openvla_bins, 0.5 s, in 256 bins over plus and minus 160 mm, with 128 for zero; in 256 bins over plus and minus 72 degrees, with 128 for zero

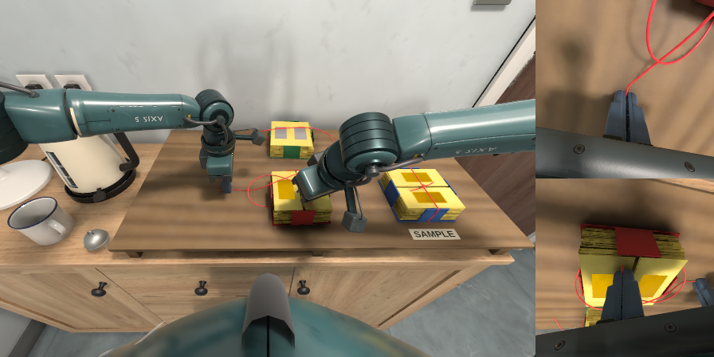R 87 36 469, -18 38 91, -91 28 -30, 0. L -102 22 561, -1 71 71, 7 70 -71, 1. Base. Head 0 45. Camera 1284, 0 -71 -71

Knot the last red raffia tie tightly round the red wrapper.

128 128 128 128 128 128 0 129 117 107 128 129 128 1 128 128 128 128 128
